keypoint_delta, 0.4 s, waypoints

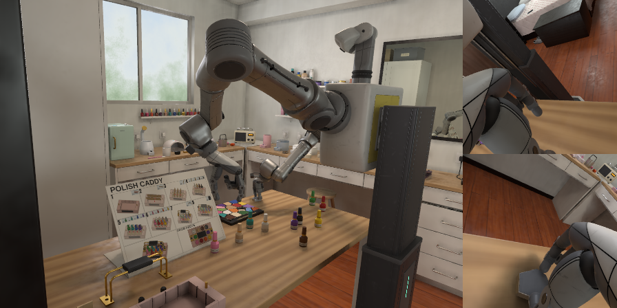R 163 564 1647, -1 100 3, -22 -3 98, 18, tips 16 27 122, 18 74 123, 7 47 74, -11 45 66. L 0 316 922, 2 100 0, -100 2 8, 33, tips 13 -17 134, 17 -85 136, 7 -47 80, -11 -43 71. Base. Camera 579, 1 19 98, 100 -3 0

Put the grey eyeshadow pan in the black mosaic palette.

R493460480497501517498501486t501511497i502489496m500501497r500501497 L500500500496500500505500499t500500500i500500500m500500500r500500500 B500500500
